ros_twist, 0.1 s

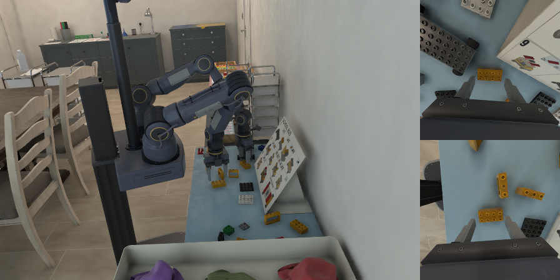R 313 -122 53, 0 0 -100, 99 -11 0, 66. L 502 -9 53, 0 0 -100, 7 -100 0, 66. Base. Camera -108 -1428 883, 26 87 -42, 94 -32 -7

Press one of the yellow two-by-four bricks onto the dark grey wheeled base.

right_twist: {linear: {x: 0.000, y: 0.000, z: 0.000}, angular: {x: 0.00, y: 0.00, z: 0.00}}
right_gripper: {position: 0.066}
left_twist: {linear: {x: 0.007, y: 0.012, z: -0.060}, angular: {x: 0.00, y: 0.00, z: 0.09}}
left_gripper: {position: 0.066}
cmd_vel: {linear: {x: 0.000, y: 0.000}, angular: {z: 0.00}}
